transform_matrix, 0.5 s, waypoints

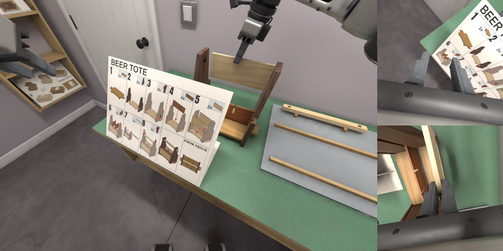R 616 -173 245, 10 18 -98, 87 -48 0, 7. L 391 313 317, 61 11 -79, 18 -98 0, 36. Base. Head 0 49. Camera 118 0 457, 66 0 -75, 0 -100 0
right matrix: 0.474 0.875 0.101 0.616 0.856 -0.485 0.181 -0.173 0.207 0.001 -0.978 0.245; gripper: 0.007
left matrix: 0.773 0.177 0.609 0.391 0.139 -0.984 0.111 0.313 0.619 -0.001 -0.785 0.317; gripper: 0.036
base: 0.000 0.000 0.000
head: 0.000 0.851

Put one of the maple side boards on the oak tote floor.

right matrix: 0.473 0.875 0.107 0.611 0.856 -0.485 0.181 -0.169 0.210 0.006 -0.978 0.235; gripper: 0.006
left matrix: 0.770 0.189 0.609 0.391 0.152 -0.982 0.113 0.312 0.619 0.005 -0.785 0.317
head: -0.001 0.848
